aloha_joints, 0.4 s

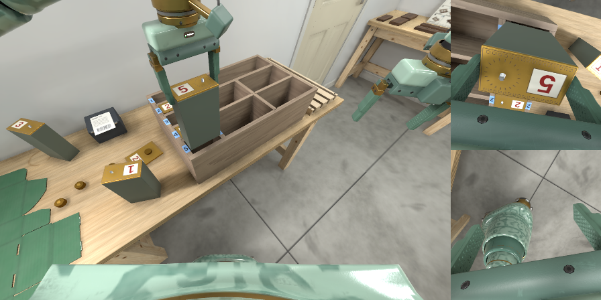R joints 108 72 -84 111 -127 129 6, 427 -372 283, 0 1 -100, -21 -98 -1, 110. L joints 115 23 -84 95 151 -125 -26, 461 69 341, -1 -1 -100, -59 81 0, 98. Torso joints 307. Base. Head 0 54. Camera 151 0 547, 58 0 -81, 0 -100 0
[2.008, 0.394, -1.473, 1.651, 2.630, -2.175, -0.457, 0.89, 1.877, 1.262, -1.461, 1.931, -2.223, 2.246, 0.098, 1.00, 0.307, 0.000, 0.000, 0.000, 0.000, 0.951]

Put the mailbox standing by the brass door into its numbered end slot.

[1.978, 0.401, -1.474, 1.681, 2.582, -2.149, -0.448, 0.80, 1.876, 1.263, -1.461, 1.932, -2.223, 2.246, 0.098, 1.00, 0.307, 0.000, 0.000, 0.000, 0.000, 0.951]
